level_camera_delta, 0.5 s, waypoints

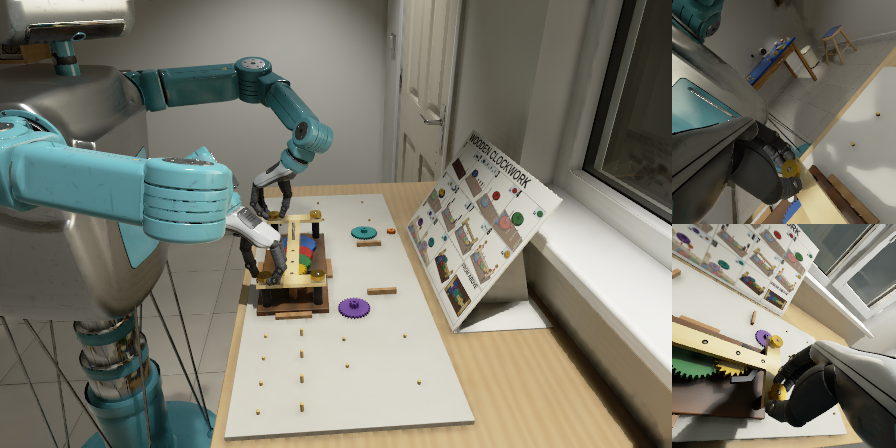R -140 471 723, 0 100 1, 91 0 -41, 22, tips 16 27 124, 24 64 125, 6 64 125. L -156 471 992, 0 100 0, 100 0 -8, 21, tips 15 -26 124, 25 -63 126, 7 -62 125. Base. Camera 564, 0 45 89, 100 1 0

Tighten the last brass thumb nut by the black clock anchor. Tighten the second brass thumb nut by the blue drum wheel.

R500500500500419500513t499494500i499508500m500509500 L500498500500419499516t501507500i500490500m500488499 B500500500
